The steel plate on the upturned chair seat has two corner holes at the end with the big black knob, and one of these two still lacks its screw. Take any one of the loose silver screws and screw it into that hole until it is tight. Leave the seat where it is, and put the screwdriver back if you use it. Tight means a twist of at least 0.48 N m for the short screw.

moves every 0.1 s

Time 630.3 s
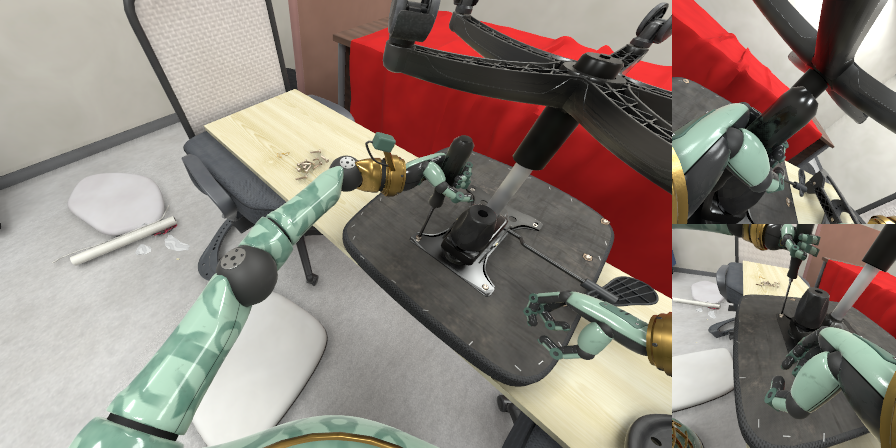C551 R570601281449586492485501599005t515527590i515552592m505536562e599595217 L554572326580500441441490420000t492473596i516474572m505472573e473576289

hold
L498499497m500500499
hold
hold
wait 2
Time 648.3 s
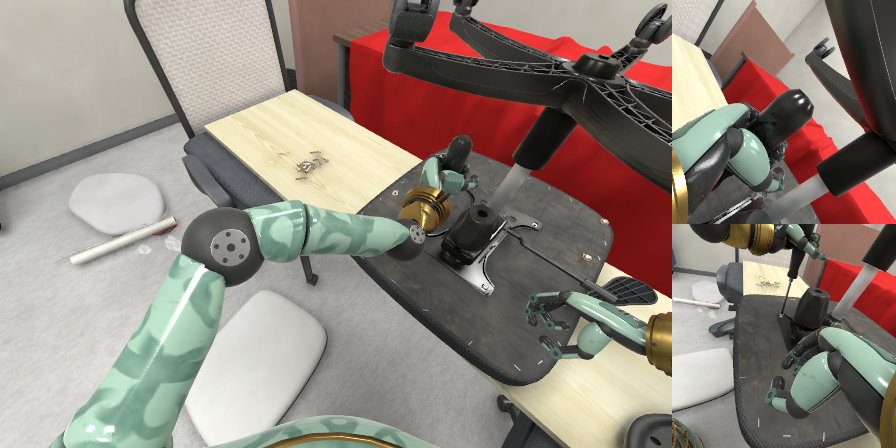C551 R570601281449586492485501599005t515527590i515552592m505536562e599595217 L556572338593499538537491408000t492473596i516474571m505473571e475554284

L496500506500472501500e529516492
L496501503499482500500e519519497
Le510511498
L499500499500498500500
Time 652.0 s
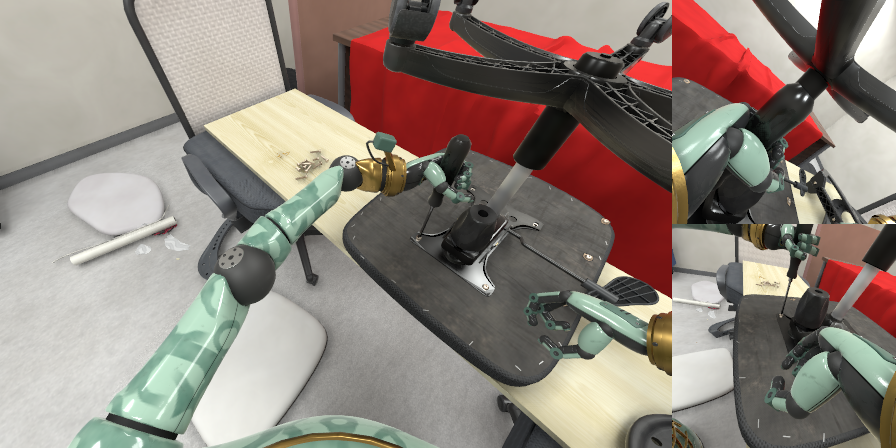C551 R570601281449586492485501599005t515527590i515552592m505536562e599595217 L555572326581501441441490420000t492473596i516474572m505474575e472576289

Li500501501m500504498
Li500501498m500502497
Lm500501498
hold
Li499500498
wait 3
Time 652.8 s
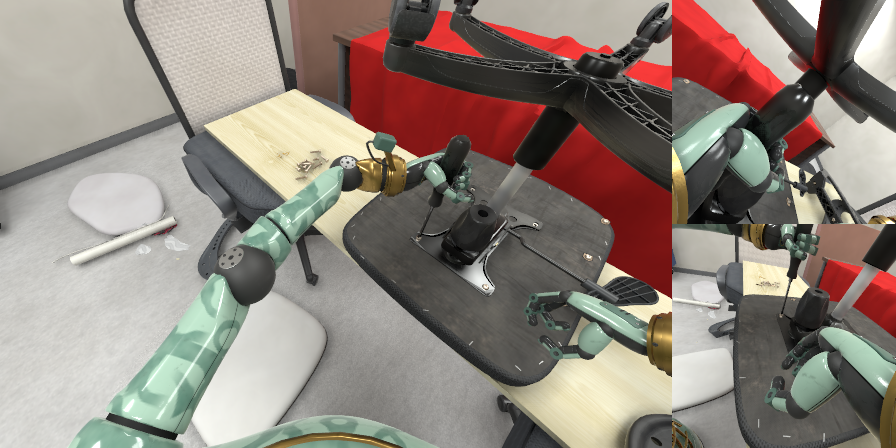C551 R570601281449586492485501599005t515527590i515552592m505536562e599595217 L555572326581501441441490420000t492473596i515475570m505476573e472576289

L500499500500493500500i500501501
L501499502500485500500i501501502
L502499505500476500500i502501502
L504498506500469499500i501500501
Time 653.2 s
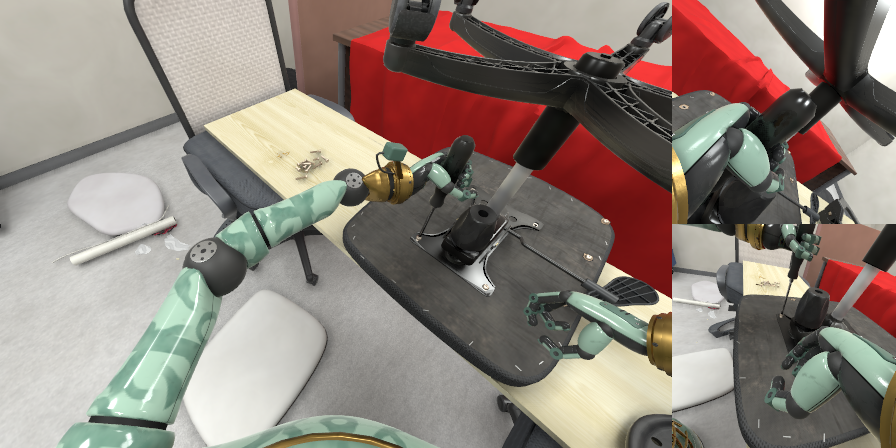C551 R570601281449586492485501599005t515527590i515552592m505536562e599595217 L557572329594501465465490407000t492473596i517476572m505476573e463576291

L503498506500468499500i500499500m500499498
L500499504500480499500
Lm500498499
L498500500500499500500i500499500m500498499
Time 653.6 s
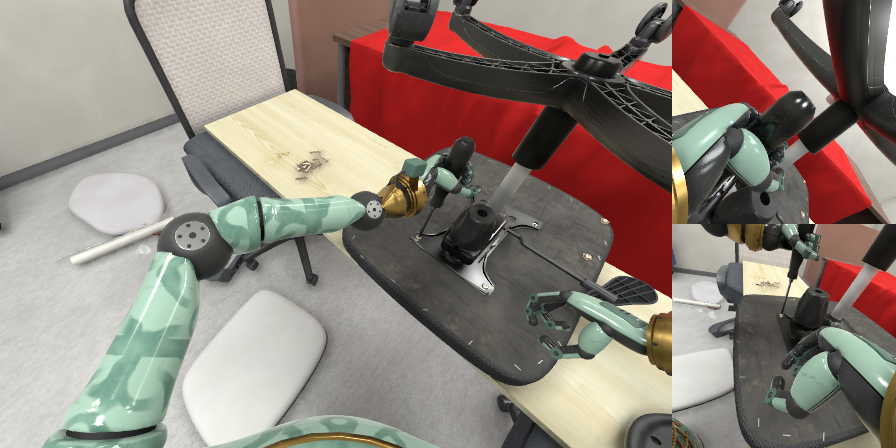C551 R570601281449586492485501599005t515527590i515552592m505536562e599595217 L557572332599500488488490401000t492473596i516475571m505475572e462563290

L498500500
Lm500498499
hold
L499499499500499500500m500499500
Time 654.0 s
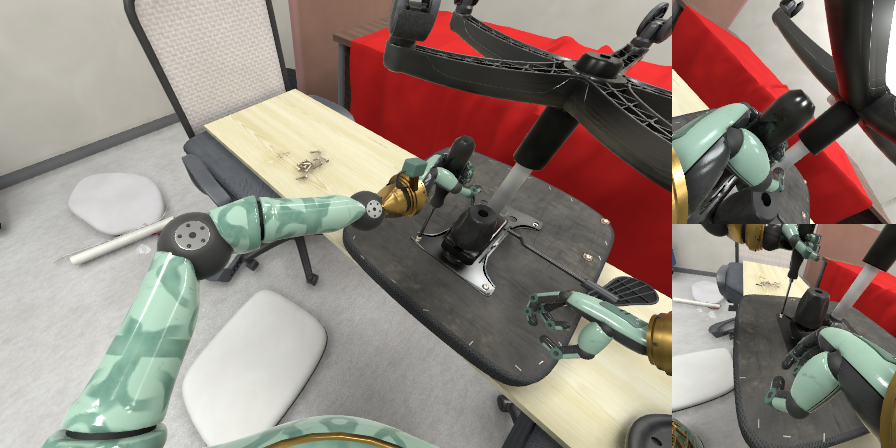C551 R570601281449586492485501599005t515527590i515552592m505536562e599595217 L557572332599500489489490401000t492473596i516474571m505473571e463562290

L497500501500494500500
L496500503501487500500
L497500506501479500500
L498500508500472500500
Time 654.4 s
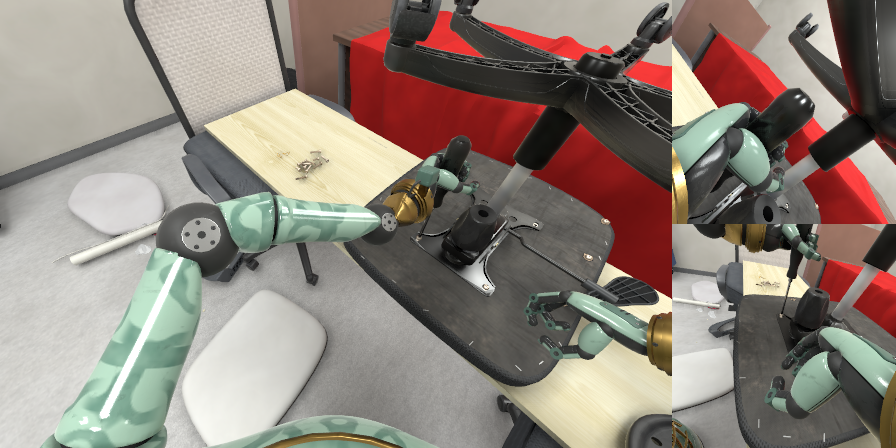C551 R570601281449586492485501599005t515527590i515552592m505536562e599595217 L557572335599500513513490401000t492473596i516474571m505472571e467556287

L497500509500468500500e536491484
L496500509501468500500e532507489
L495500507500474500500e526515494
L496501504499481500500e520515495
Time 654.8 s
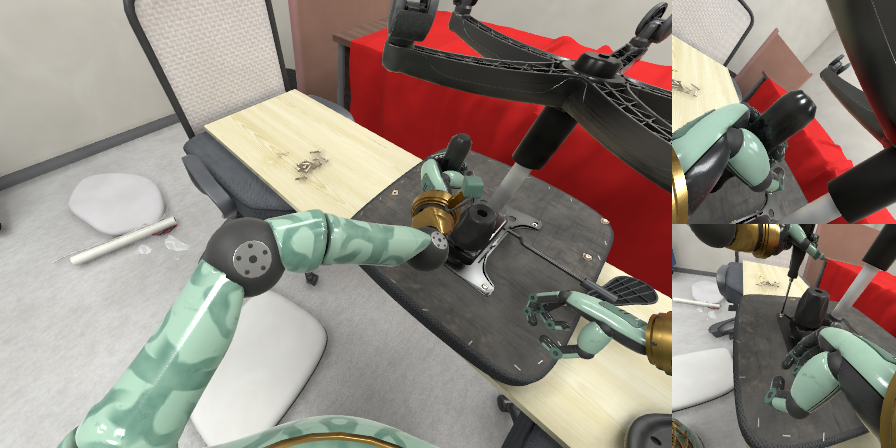C551 R570601281449586492485501599005t515527590i515552592m505536562e599595217 L554572340585500552552490415000t492473596i516474571m505472571e479555282

L497500501500489500500
L498500499
hold
hold
Li500499495m500499493
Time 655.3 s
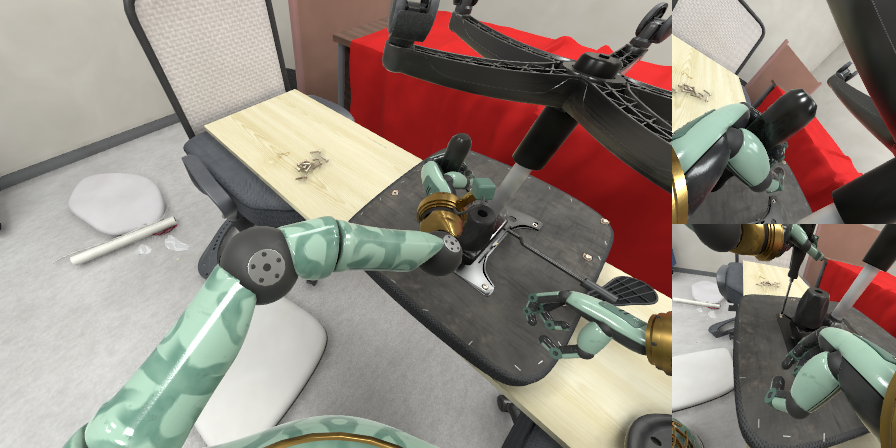C551 R570601281449586492485501599005t515527590i515552592m505536562e599595217 L554572341582500558557491419000t492473596i516474571m505472571e483557281

Li500499494m500501491
Li500499494m500500491
Li500498494m500499492
Li500498495m499499492
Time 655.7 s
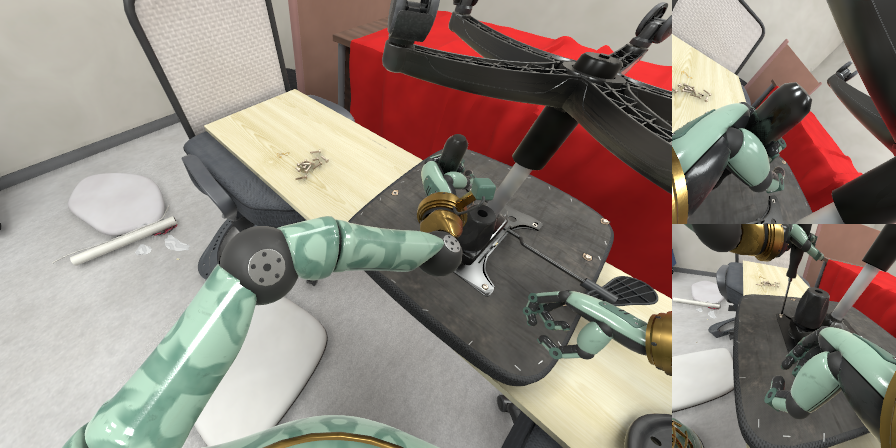C551 R570601281449586492485501599005t515527590i515552592m505536562e599595217 L554572341582500558557491419000t492473596i516473564m505472562e483557281

Li500497495m499498492
Li500497495m499498492
hold
Li500497496
Li500497495
hold
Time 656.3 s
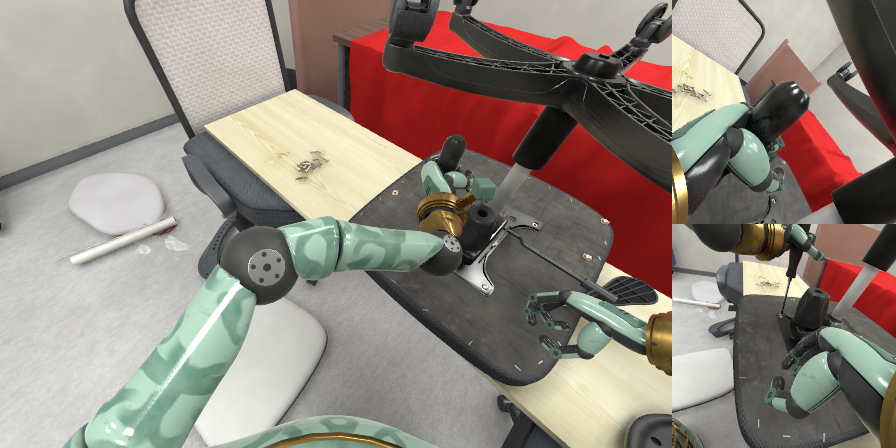C551 R570601281449586492485501599005t515527590i515552592m505536562e599595217 L554572341582500558557491419000t492473596i516471561m504472559e483557281

hold
L500500497500507500500e492503506
L501500495500515500500
L500501493500523499500e473503514
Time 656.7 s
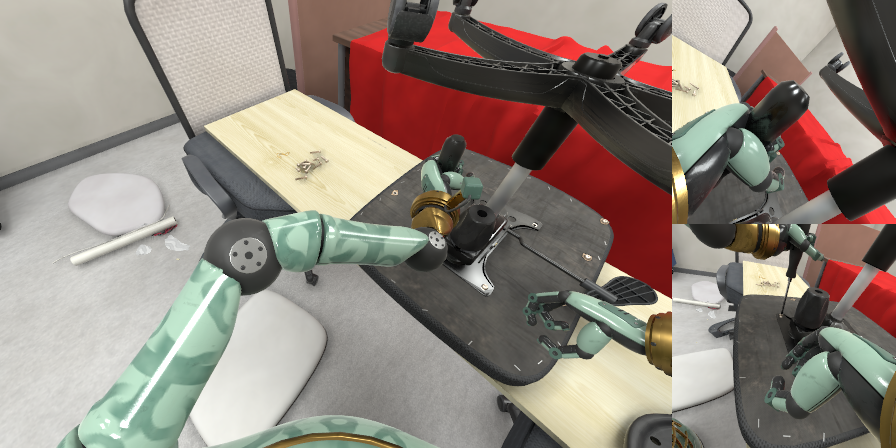C551 R570601281449586492485501599005t515527590i515552592m505536562e599595217 L555572339590500544544491411000t492473596i516471561m504472559e478557284

L501501490500529499500e468506515
L501501488500532500500
L501501488500534500500
L499501488500534500500
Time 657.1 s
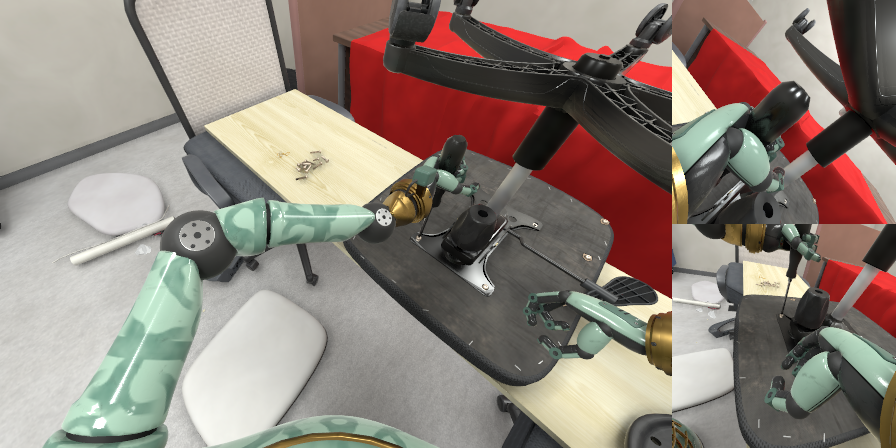C551 R570601281449586492485501599005t515527590i515552592m505536562e599595217 L557572333600500497497490400000t492473596i516471561m504472559e465561289

L497501488500533500500
L495501490500533500500
L493501492500531500500
L493502493500525500500
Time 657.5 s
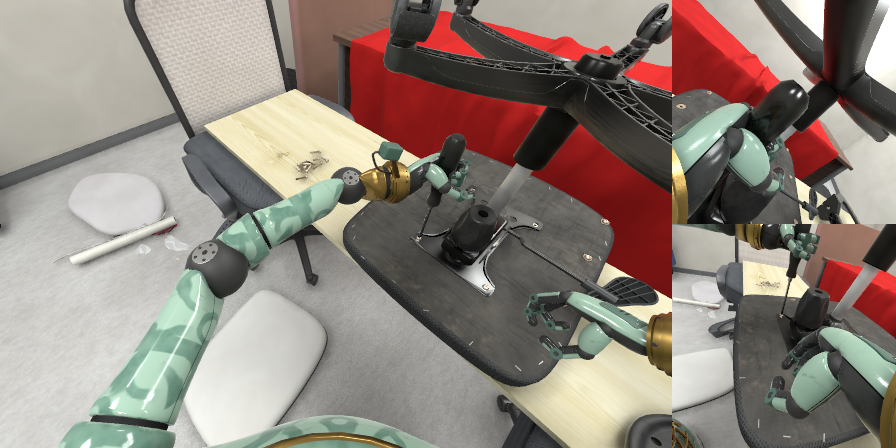C551 R570601281449586492485501599005t515527590i515552592m505536562e599595217 L555572328588501452453490412000t492473596i516471561m504472559e464577291

L494501493500519499500
L496501494499511499500
hold
hold
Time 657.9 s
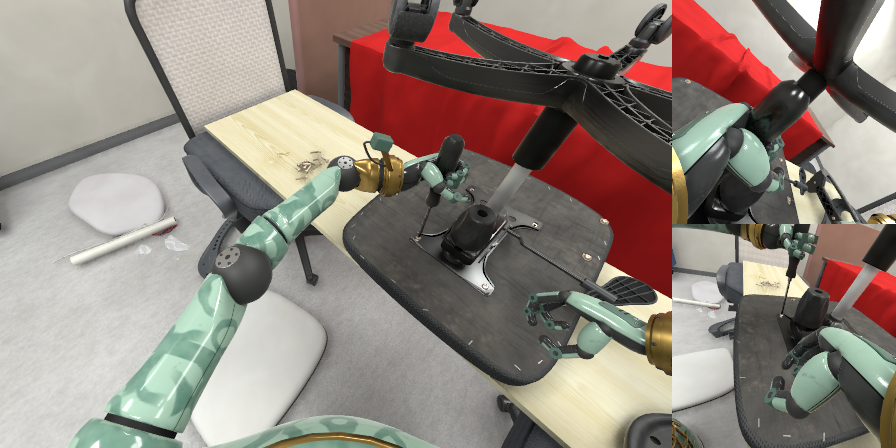C551 R570601281449586492485501599005t515527590i515552592m505536562e599595217 L554573326581501441441490420000t492473596i516471561m504472559e471577290

hold
Li500502505m500502507
Li500502506m500499510
Li500501506m500497512
Li500500507m500497511
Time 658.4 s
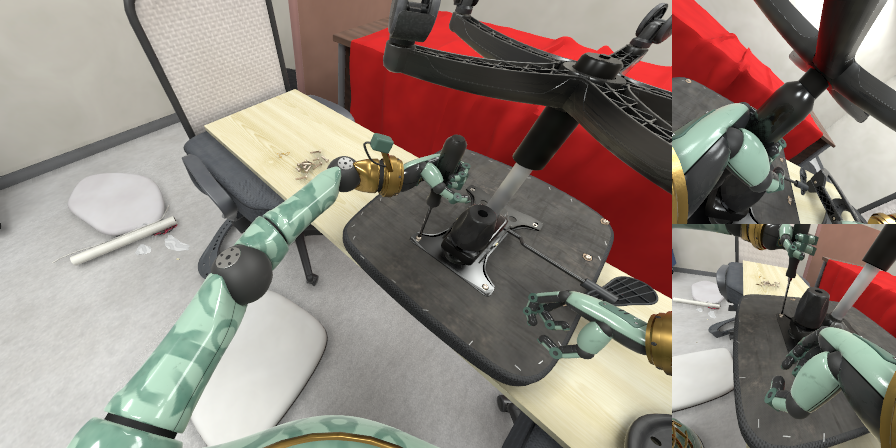C551 R570601281449586492485501599005t515527590i515552592m505536562e599595217 L554573326580501441441490420000t492473596i516472566m504473566e471577290

Li500501506m500502506
Li500501504m500503501
Li500501501m500502498
Lm501500497
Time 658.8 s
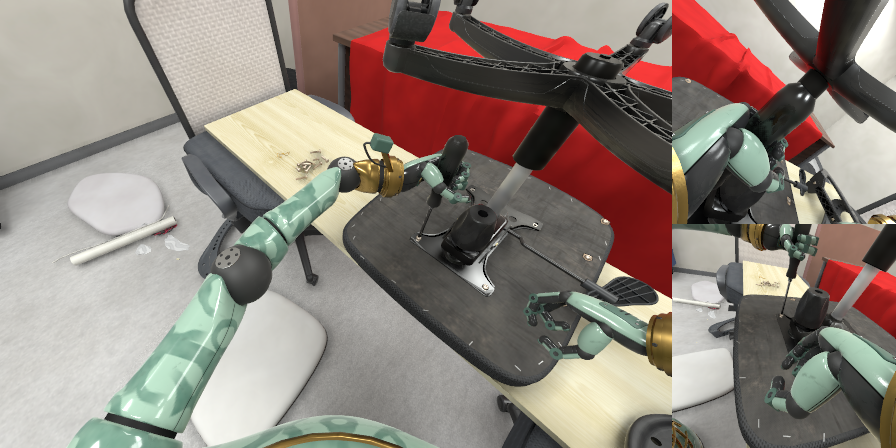C551 R570601281449586492485501599005t515527590i515552592m505536562e599595217 L554573326581500441441490420000t492473596i516473572m504473572e471577289

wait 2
Lm500499500
hold
L498499496
hold
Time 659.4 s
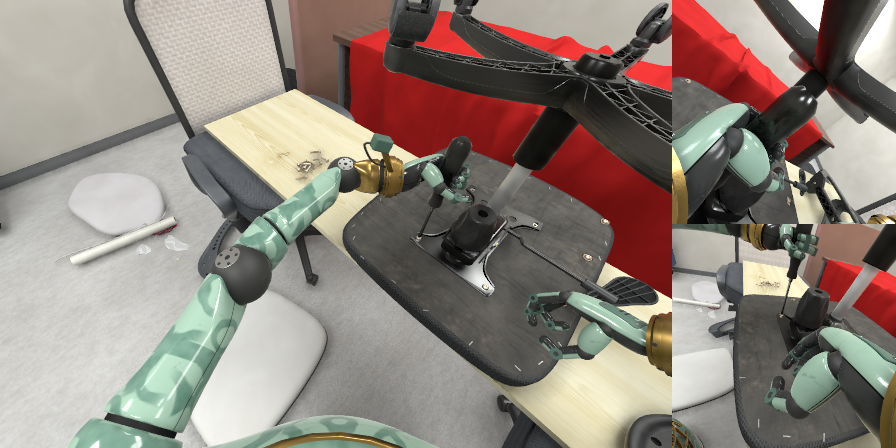C551 R570601281449586492485501599005t515527590i515552592m505536562e599595217 L554573326581500441441490420000t492473596i516474572m505472571e471577290

hold
hold
L500500500501491500500
L502499503501481500500
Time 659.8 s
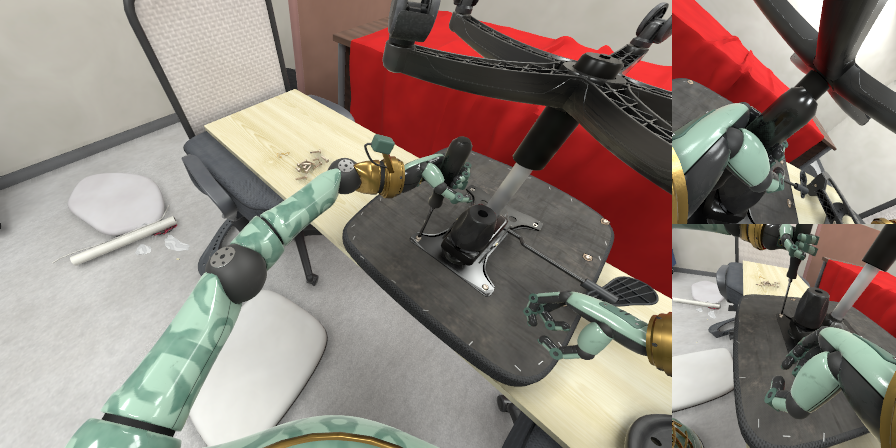C551 R570601281449586492485501599005t515527590i515552592m505536562e599595217 L554573326584501445446490417000t492473596i516474572m505472571e467578290

L502498506500473500500
L504497507500467499500
L503498507500463498500e509447492
L500499511500460499500e529451484
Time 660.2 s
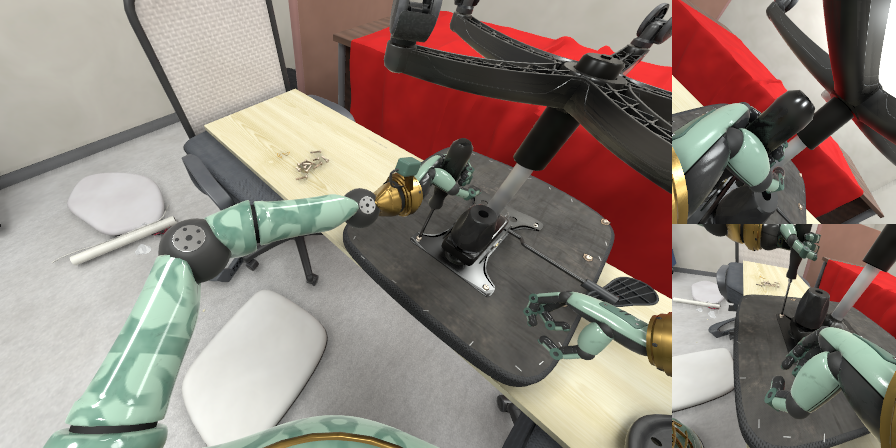C551 R570601281449586492485501599005t515527590i515552592m505536562e599595217 L557572331599499489489490401000t492473596i516474572m505472571e462563290

L496500515500458501500
L495500514501458501500
L495500510500465500500e539507487
L497501505500474500500e527519493
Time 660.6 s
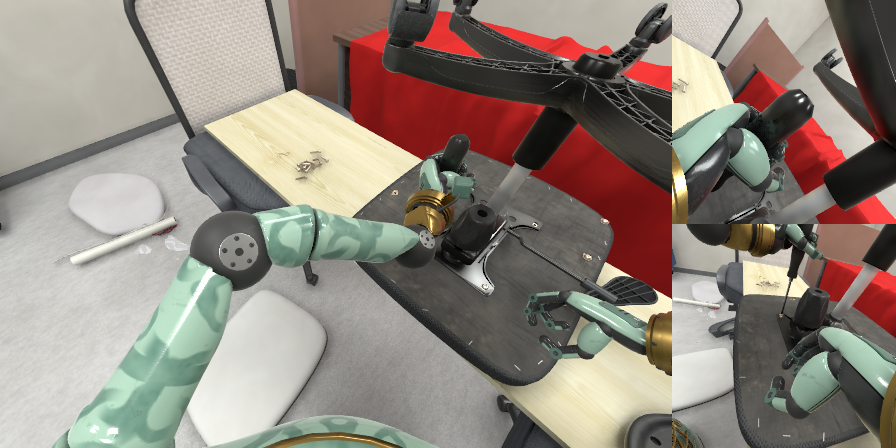C551 R570601281449586492485501599005t515527590i515552592m505536562e599595217 L555572339589499546546491412000t492473596i516474572m505472571e478555283

L497501503499485500500e517516497
L498500500
L498500499500499500500
hold
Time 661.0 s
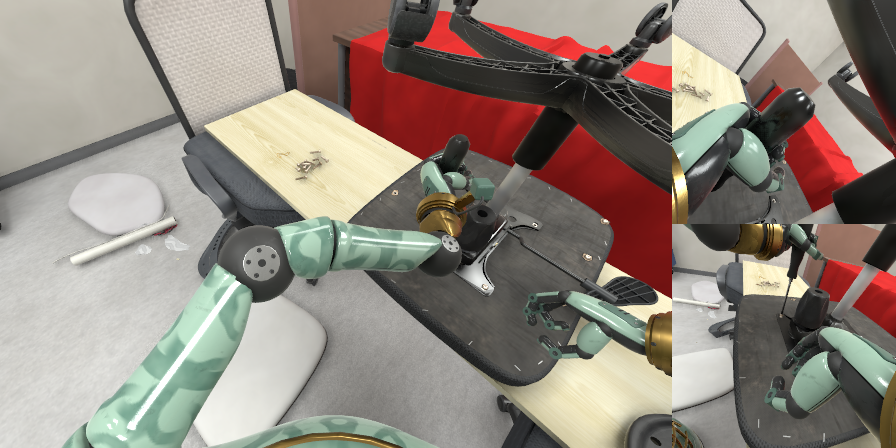C551 R570601281449586492485501599005t515527590i515552592m505536562e599595217 L554572341582500558557490419000t492473596i516474572m505472571e481559282

hold
hold
hold
L500500499
hold
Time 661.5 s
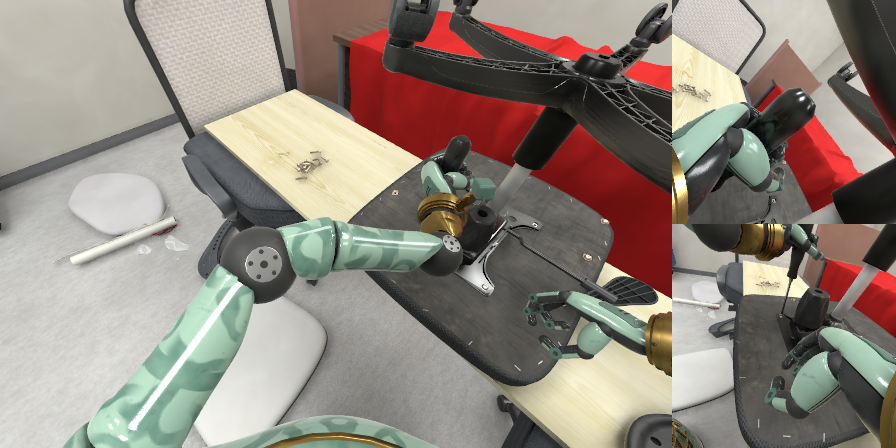C551 R570601281449586492485501599005t515527590i515552592m505536562e599595217 L554572341582500558557490419000t492473596i516474572m505472571e482559282

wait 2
Li500500494m500501491
Li500500493m500501490
Li500499494m500500491
Li500498495m500499493
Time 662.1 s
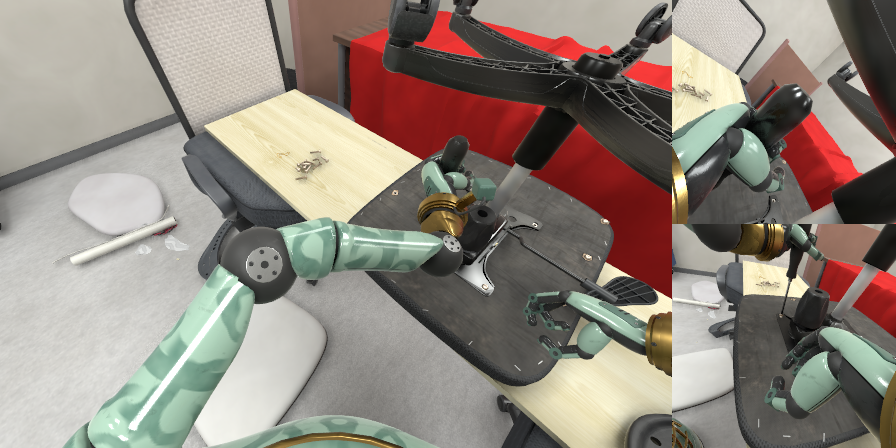C551 R570601281449586492485501599005t515527590i515552592m505536562e599595217 L554572341582500558557490419000t492473596i516473566m505473563e482559282

Li500498495m499498492
Li500498495m499499492
Li500498495m499498492
Li501498495
Li501498495m500498493
hold
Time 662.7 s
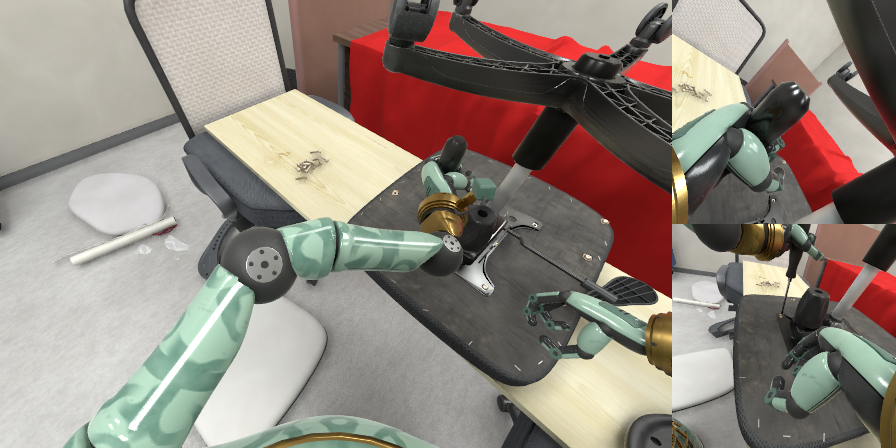C551 R570601281449586492485501599005t515527590i515552592m505536562e599595217 L554572341582500558557490419000t492473596i516471562m504472559e482559282

hold
L500500497500507500500
L501500495500515500500
L501500493500523499500
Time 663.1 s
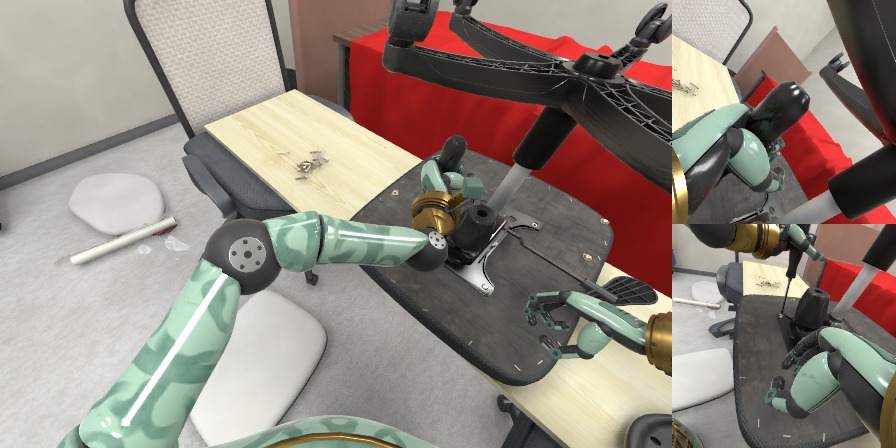C551 R570601281449586492485501599005t515527590i515552592m505536562e599595217 L555572339590500544544491411000t492473596i517471561m504472559e478558284

L501501490500529499500
L501501488500532500500
L500501488500534500500
L499501488500534500500
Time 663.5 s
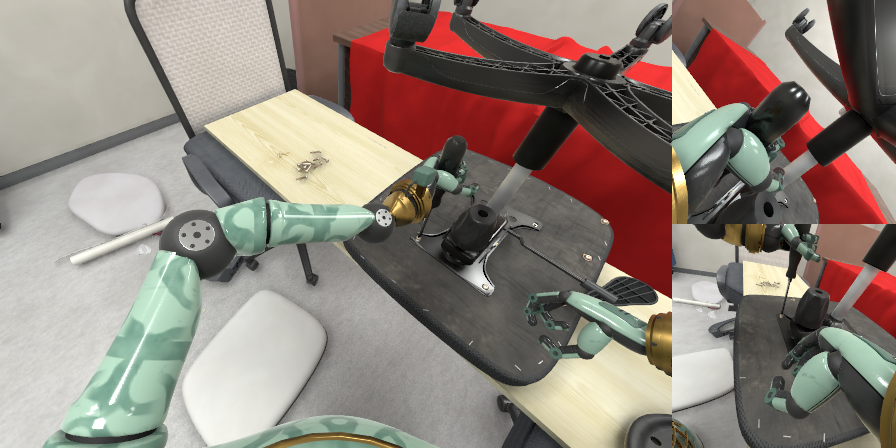C551 R570601281449586492485501599005t515527590i515552592m505536562e599595217 L557572333600500497497491400000t492473596i517471561m504472559e465561289

L498500488500533500500
L495500490500532500500
L493501492500531500500
L493501492499526499500
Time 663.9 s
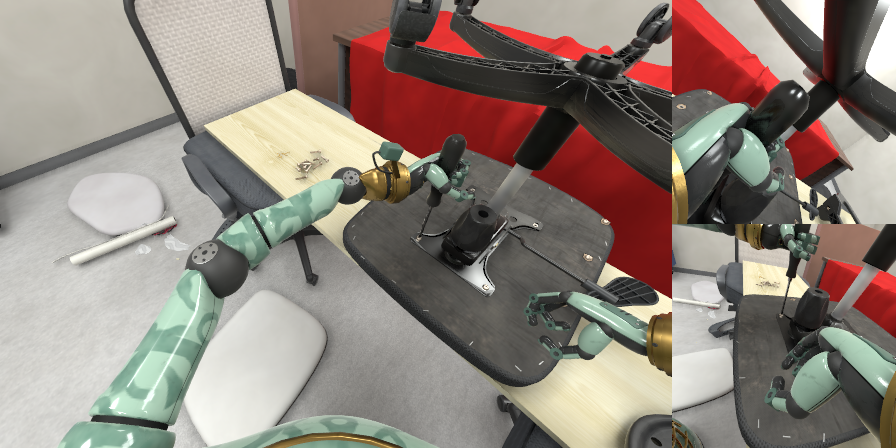C551 R570601281449586492485501599005t515527590i515552592m505536562e599595217 L555572328588501452453490413000t492473596i517471561m504472559e464577291

L494501492499519499500
L496501494500510499500
L498501496500504499500
hold
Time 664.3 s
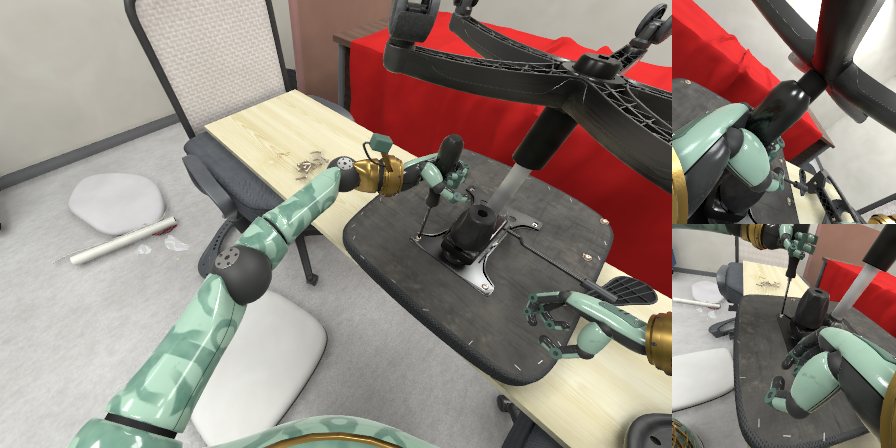C551 R570601281449586492485501599005t515527590i515552592m505536562e599595217 L554573326581501441441490420000t492473596i517471561m504472559e471577290

hold
L500501498i500502505m500502507
Li500502506m500499510
Li500501506m500497512
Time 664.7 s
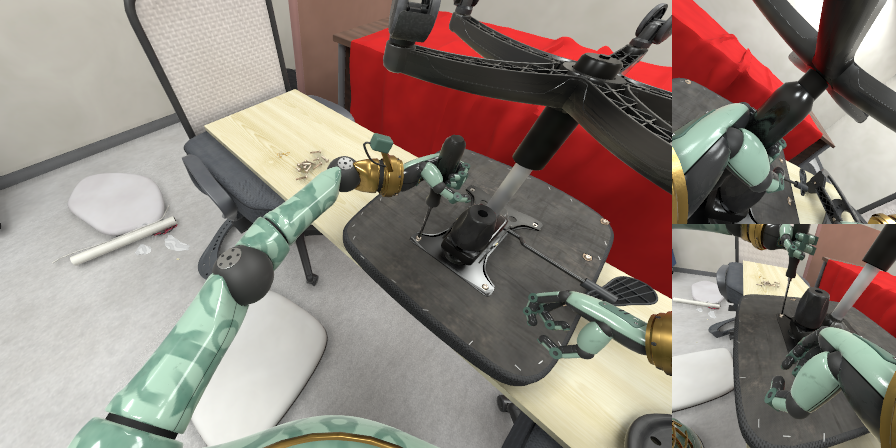C551 R570601281449586492485501599005t515527590i515552592m505536562e599595217 L554573326581501441441490420000t492473596i517473565m504474564e472577290

Li500500507m500496512
Li500500506m500501506
Li500501504m500503501
Li500501500m500503497
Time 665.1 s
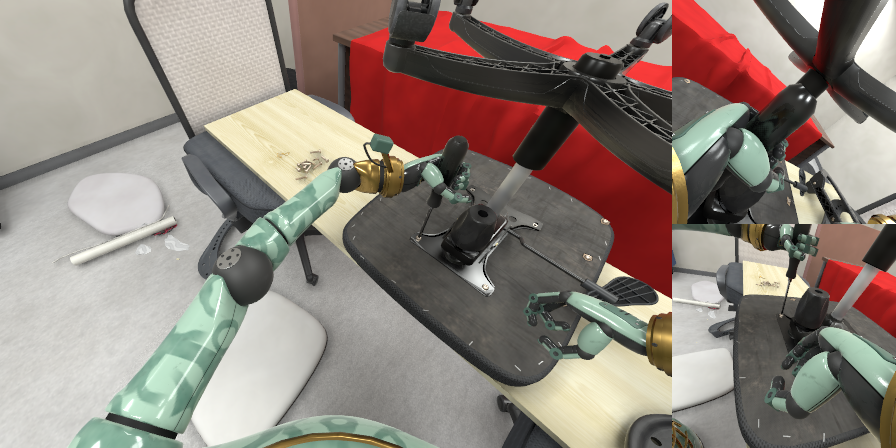C551 R570601281449586492485501599005t515527590i515552592m505536562e599595217 L554573326581500441441490420000t492473596i517473573m504473574e472577289

Lm500501497
Lm500499498
hold
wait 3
L497500497
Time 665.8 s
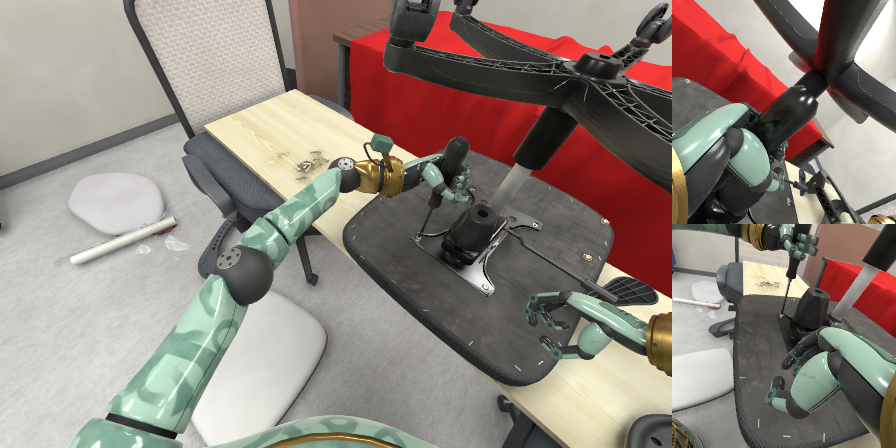C551 R570601281449586492485501599005t515527590i515552592m505536562e599595217 L554573326581500441441490420000t492473596i517474571m504472571e472577289

L497500496
hold
hold
hold
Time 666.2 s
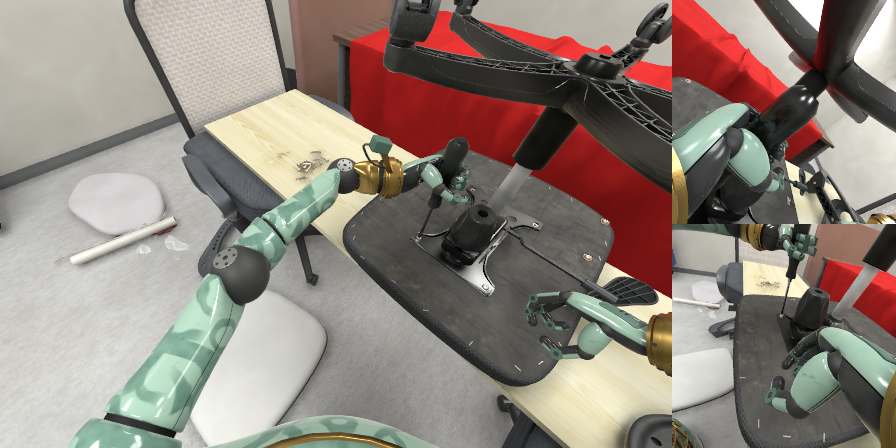C551 R570601281449586492485501599005t515527590i515552592m505536562e599595217 L554573326581500441441490420000t492473596i517474571m504472571e470578290

L501499500500491500500
L502498503500481500500
L502498506500473500500
L504497507500467500500
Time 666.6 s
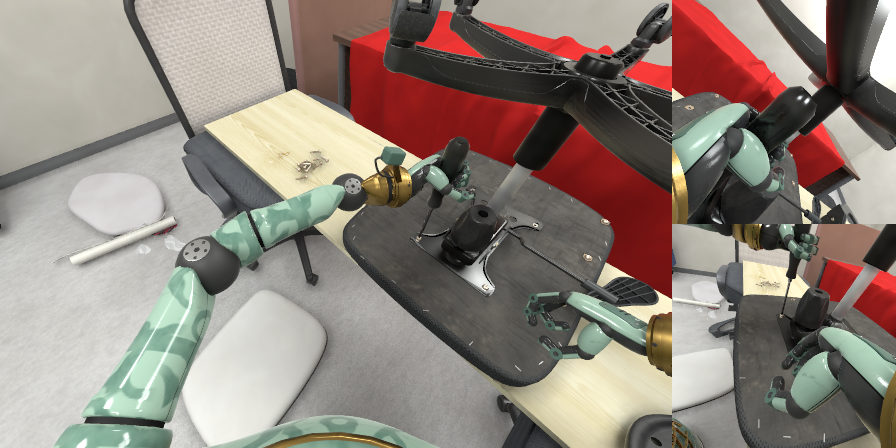C551 R570601281449586492485501599005t515527590i515552592m505536562e599595217 L555573329593500463463490408000t492473596i517474571m504472571e461575291

L503497508500463499500e510445492
L500499512500460499500
L496501515500458500500
L495500514501458500500e546488480
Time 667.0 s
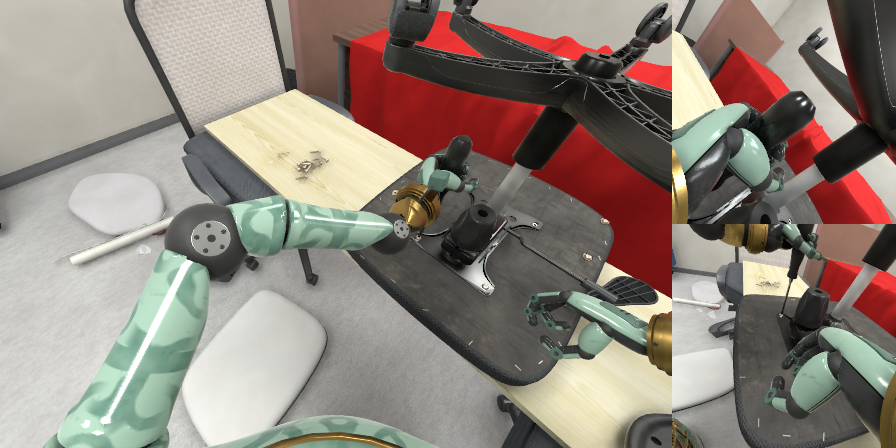C551 R570601281449586492485501599005t515527590i515552592m505536562e599595217 L556572337596499528528490404000t492473596i517474571m504472571e470555286

L495501509501465501500e538507487
L496501505499474501500e528517493
L497501503499485500500e517515496
L498501500500494500500
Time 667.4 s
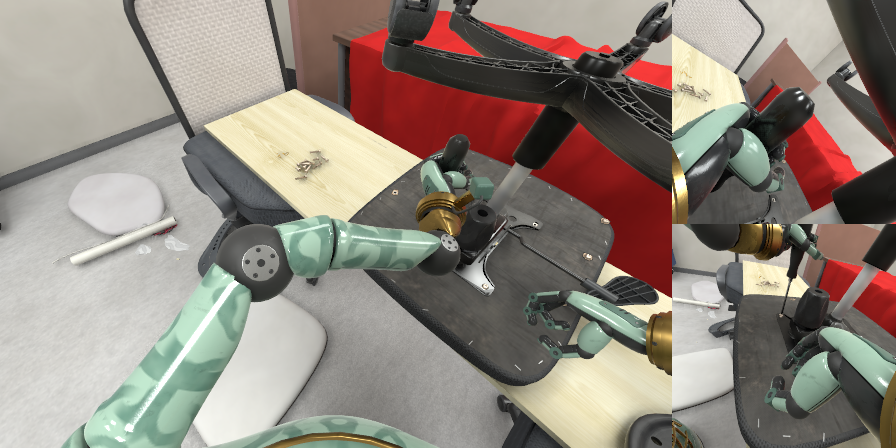C551 R570601281449586492485501599005t515527590i515552592m505536562e599595217 L554572341582500557557491419000t492473596i517474571m504472571e481558282

hold
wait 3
L499500499
L499500500
L499500500
